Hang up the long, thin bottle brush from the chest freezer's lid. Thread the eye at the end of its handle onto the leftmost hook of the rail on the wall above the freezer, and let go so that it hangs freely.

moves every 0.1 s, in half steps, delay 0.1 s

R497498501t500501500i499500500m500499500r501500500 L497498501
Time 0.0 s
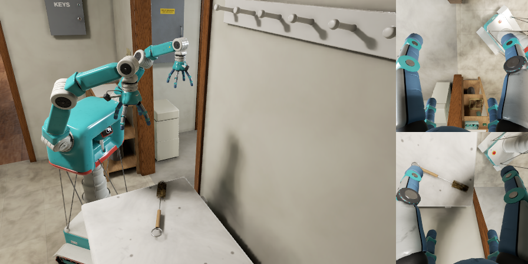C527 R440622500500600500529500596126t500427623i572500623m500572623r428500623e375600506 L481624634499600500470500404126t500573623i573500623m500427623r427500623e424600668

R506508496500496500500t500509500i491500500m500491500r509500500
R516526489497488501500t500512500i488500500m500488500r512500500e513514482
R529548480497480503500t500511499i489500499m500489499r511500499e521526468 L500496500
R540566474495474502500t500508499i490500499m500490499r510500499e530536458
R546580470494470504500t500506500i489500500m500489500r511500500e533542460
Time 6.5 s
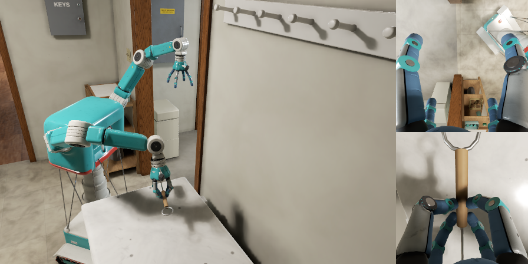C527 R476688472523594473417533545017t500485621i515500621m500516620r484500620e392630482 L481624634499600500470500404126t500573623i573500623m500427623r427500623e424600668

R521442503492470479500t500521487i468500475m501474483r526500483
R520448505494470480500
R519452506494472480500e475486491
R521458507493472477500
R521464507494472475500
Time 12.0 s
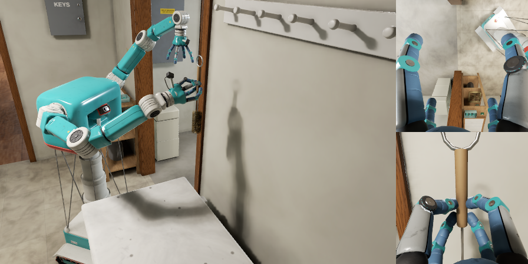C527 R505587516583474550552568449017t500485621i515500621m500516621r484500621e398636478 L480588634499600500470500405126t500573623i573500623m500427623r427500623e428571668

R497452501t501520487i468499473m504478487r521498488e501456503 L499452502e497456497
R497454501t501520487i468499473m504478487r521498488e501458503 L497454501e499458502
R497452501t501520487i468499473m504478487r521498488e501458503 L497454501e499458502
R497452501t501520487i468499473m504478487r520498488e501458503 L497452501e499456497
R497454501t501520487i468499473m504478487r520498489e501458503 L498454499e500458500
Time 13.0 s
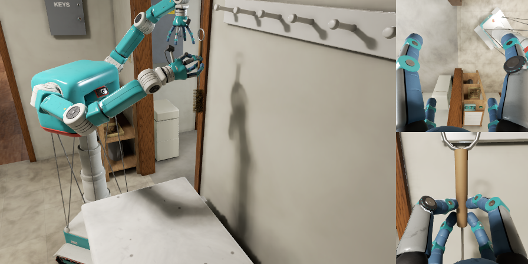C527 R505563516583474550552569449017t500485621i515500621m500516621r484500621e398612479 L481564634499600500470500405126t500573623i573500623m500427623r427500623e428547667

R497454501t501520487i468499472m504478487r520498489e500458500 L499454502e500458500
R497454501t501520487i468499472m504478487r520498489e501460503 L497454501e501458503
R497452501t501520487i468499472m504479487r520498489e501458503 L496454500e499456502
R497454501t501520487i468499472m504479487r520498489e502458501 L497456501e501458503
R497454501t501520487i468499472m504479488r520498489e500458500 L497454501e502458501
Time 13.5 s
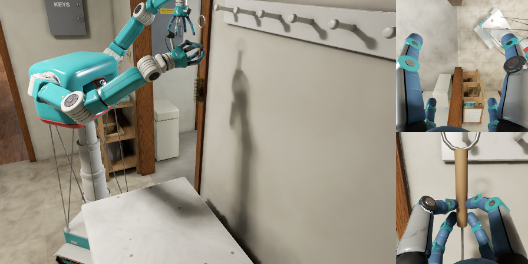C527 R505551516583474550552569449017t500485621i515500621m500516621r484500621e399601480 L481552634499600500470500405126t500573623i573500623m500427623r427500623e428535667

R497456501t501520487i468499472m504479488r520498489e500460500 L497454501e500458500
R497456501t501520487i468499472m504479488r520498489e502460501 L497456501e499458502
R497462501t501520487i468499472m504479488r520498489e500466500 L497462501e499460508
R497470501t501520487i468499472m504479488r520498489e500472500 L497470501e500462511
R497478501t501520487i468499472m504479488r519498490 L497478501e499474508
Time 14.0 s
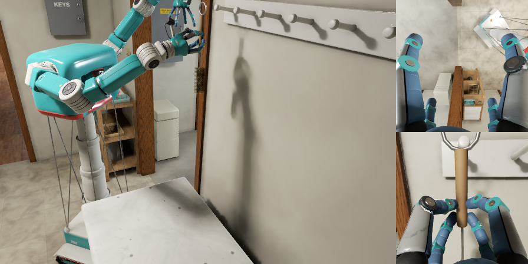C527 R505541516583474550552569449017t500485621i515500621m500516621r484500621e399591480 L481543634499600500470500405126t500573623i573500623m500427623r427500623e428524669

R497486501t501520487i468499472m504479488r519498490 L497486501e499488502
Rt501520487i468499472m504479488r519498490
Rt501520487i468499471m504479488r519498489
Rt501520487i468499471m505479488r519498489
Rt501520487i468499471m505479488r519498489
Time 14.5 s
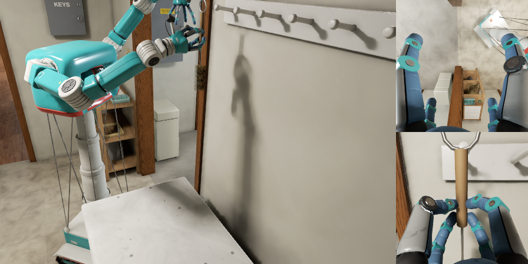C527 R505540516583474550552569449017t500485621i515500621m500516621r484500621e399590480 L481541634499600500470500405126t500573623i573500623m500427623r427500623e428523669

Rt501520487i468499471m505479488r519498489
R501494503t501520487i467499471m505479488r519498490
R513494510501504503500t501520487i467499471m505479488r519498490
R525496518501508503500t501520487i467499471m505479488r519498490
R532498521t501520487i467499471m505479488r519498490
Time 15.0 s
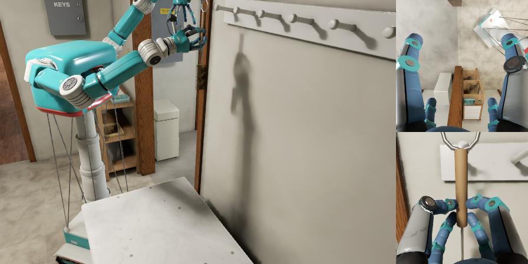C527 R508540518584475547550569448017t500485621i515500621m500516621r484500621e400587481 L481541634499600500470500405126t500573623i573500623m500427623r427500623e428523669

R537498521500504500500t501520487i467499471m505479488r519498490
R537500521t501520487i467499471m505479489r519498490
R537500521t501520487i467499471m505480489r519498490
R537502521t501520487i467499471m505480488r519498490
R533502519t501520487i468499471m505480488r519498490
